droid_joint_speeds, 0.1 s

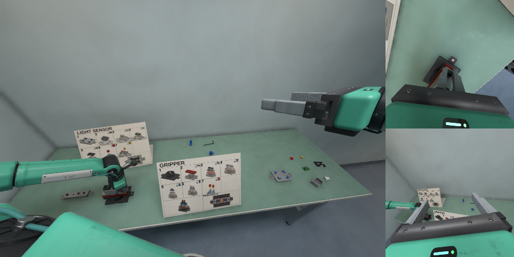R joints 69 38 -21 142 -108 86 45, 436 -102 1507, 64 70 -32, 71 -69 -11, 110. L joints 35 84 -75 116 -115 58 -4, 363 470 935, -1 1 -100, -68 -74 0, 14. Torso joints 837. Base. Head 15 40. Camera 137 24 1639, 74 20 -64, 26 -96 0

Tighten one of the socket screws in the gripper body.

[0.00, 0.00, 0.00, 0.00, 0.00, 0.00, 0.00, 0.00, -0.01, 0.02, -0.02, 0.05, -0.05, -0.03, -2.07, 1.00, 0.000, 0.000, 0.000, 0.00, 0.00, 0.00]
